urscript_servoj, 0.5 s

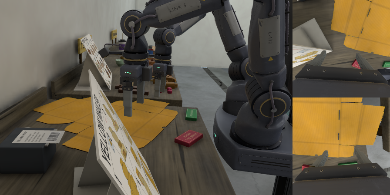R joints -21 29 7 105 -23 56 49, 410 -51 95, 1 5 -100, -10 -99 -5, 88. L joints 5 15 -2 96 -19 69 -6, 437 310 150, -1 -4 -100, -9 -99 4, 98. Torso joints 415. Base. Camera 284 1014 394, 16 -94 -29, -98 -18 5
servoj([-0.3703, 0.5145, 0.1303, 1.8335, -0.4080, 0.9749, 0.8511]) # right
rq_move(52) # right
servoj([0.0936, 0.2625, -0.0303, 1.6681, -0.3259, 1.1987, -0.0978]) # left
rq_move(28) # left
set_torso([0.415])
set_base([0.000, 0.000, 0.0000])

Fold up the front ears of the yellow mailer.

servoj([-0.3013, 0.4943, 0.0531, 2.1026, -0.4451, 0.6628, 0.9377]) # right
rq_move(161) # right
servoj([0.1480, 0.4753, -0.0221, 1.7619, -0.3185, 0.9067, -0.1834]) # left
rq_move(162) # left
set_base([0.000, 0.000, -0.0002])
